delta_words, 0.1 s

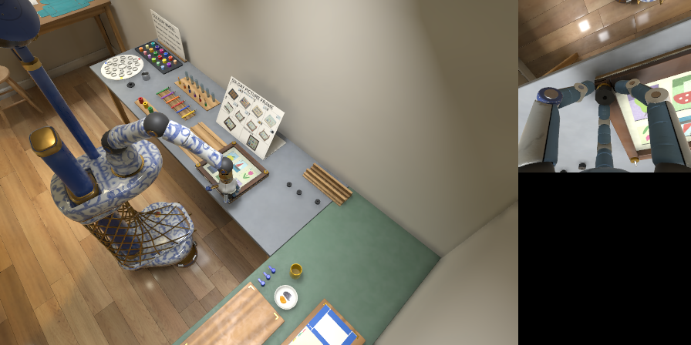R -148 1312 813, 0 100 0, 16 0 99, 33, tips 0 -24 147, 21 12 147, -22 12 147. Base. Camera 2186, 0 81 59, 100 0 0

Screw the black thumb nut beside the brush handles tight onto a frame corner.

R up 1 ccw 30 close 1t500501500i499500500m502500500 B500500500
